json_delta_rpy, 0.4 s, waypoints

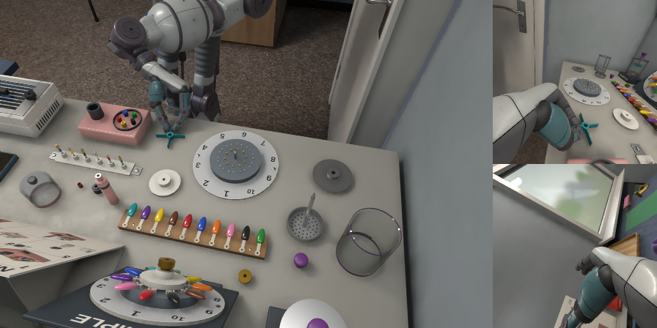R 655 -82 359, 69 73 5, 73 -68 -13, 119, tips 21 -14 152, 30 130 154, 6 130 155. L 423 308 14, 59 34 -73, 50 -86 0, 0, tips 26 -47 151, 25 -69 152, 9 -55 83. Base. Camera 833 797 670, -50 -31 -81, -53 85 0

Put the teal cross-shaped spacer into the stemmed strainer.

{"right": {"position": {"x": 1.1, "y": 0.7, "z": 0.5}, "rotation": {"roll": -0.1, "pitch": 0.0, "yaw": 0.0}}, "left": {"position": {"x": 0.1, "y": 0.8, "z": -3.0}, "rotation": {"roll": -0.2, "pitch": 0.5, "yaw": -0.1}, "grip": 0.01, "thumb": {"thumb_x": -4.0, "thumb_y": 2.0, "thumb_z": 1.1}, "index": {"index_x": -0.1, "index_y": -2.4, "index_z": 2.1}, "middle": {"middle_x": 0.0, "middle_y": 0.0, "middle_z": 5.5}}}
